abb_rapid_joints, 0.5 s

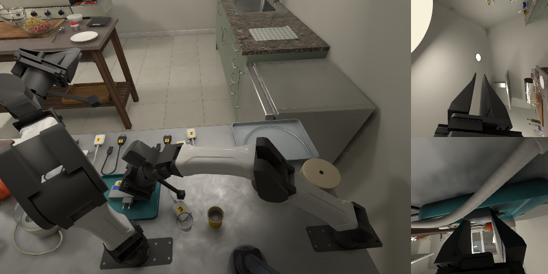R joints 72 61 44 32 83 -9, 241 311 20, 9 68 -73, -99 11 -2, 44. L joints -39 -4 119 -64 39 90, 444 409 409, 88 -29 39, 48 39 -79, 15. Camera -93 99 640, 67 -3 -74, -7 -100 -3
T_ROB_R: MoveAbsJ [72.3,60.7,44.5,32.0,83.2,-9.3], vmax, fine, tool0;
T_ROB_R: g_MoveTo 43.5;
T_ROB_L: MoveAbsJ [-39.4,-3.7,119.0,-63.6,39.0,90.2], vmax, fine, tool0;
T_ROB_L: g_MoveTo 15.0;

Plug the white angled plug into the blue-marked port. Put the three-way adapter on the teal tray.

T_ROB_R: MoveAbsJ [72.3,60.7,44.2,31.8,83.3,-9.3], vmax, fine, tool0;
T_ROB_R: g_MoveTo 55.2;
